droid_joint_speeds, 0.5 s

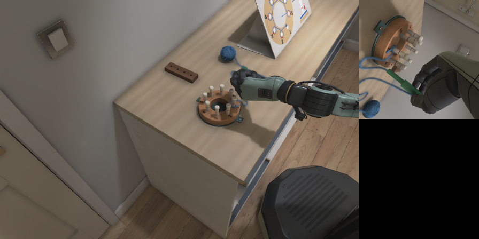R joints -56 -20 125 -61 -53 -27, 460 202 940, 87 -45 -20, 44 89 -9, 12, tips 20 41 148, 31 73 149, 9 71 150, -13 51 68. Torso joints 643. Base. Camera 34 712 1539, 54 -30 -79, -58 -81 -9

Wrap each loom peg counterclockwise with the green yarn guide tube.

[-0.38, 0.04, -0.35, -0.83, -0.34, 0.67, 1.00, 0.000, 0.000, 0.000, 0.000, 0.000, 0.000, 0.000, 0.000, 0.000, 0.000, 0.000, 0.000, 0.000, 0.000, 0.000, 0.000]
